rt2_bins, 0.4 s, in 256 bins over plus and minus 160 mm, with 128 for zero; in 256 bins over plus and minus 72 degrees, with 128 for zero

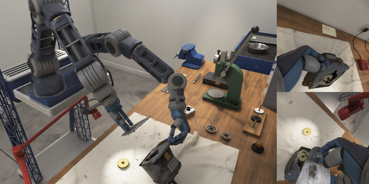R 764 -229 196, 76 -1 -65, -55 53 -65, 18, tips 12 24 104, 16 54 105, 4 55 105, -10 48 102. L 912 -165 162, -10 -93 -34, -80 -14 59, 0, tips 11 -33 104, 18 -38 104, 1 -45 105, -10 -45 103. Camera 1123 -674 704, -48 70 -54, 83 56 -1

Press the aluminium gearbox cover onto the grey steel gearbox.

0 128 128 128 128 128 128 246 128 128 128 128 128 128 128 128 128 128 128 128 131 126 121 128 128 128 255 128 128 128 128 127 128 128 129 128 128 127 127
